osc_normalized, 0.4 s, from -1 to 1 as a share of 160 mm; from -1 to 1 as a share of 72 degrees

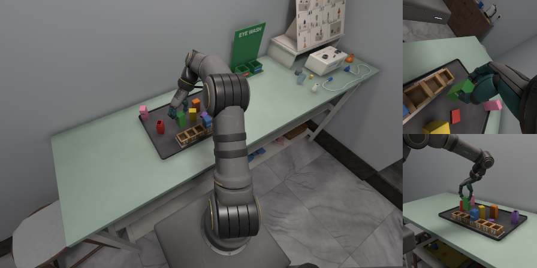R 485 -72 114, 0 -1 -100, -20 98 -1, 28, tips 13 19 104, 18 59 105, 3 60 105. Base. Camera 3 120 666, 51 -31 -80, -52 -86 0

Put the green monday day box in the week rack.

[-0.103, 0.049, 0.006, 0.005, -0.002, -0.474, 0.68, -0.001, 0.006, -0.003, 0.000, 0.000, 0.000, 0.000, 0.000, 0.000, 0.000, 0.000, 0.000]
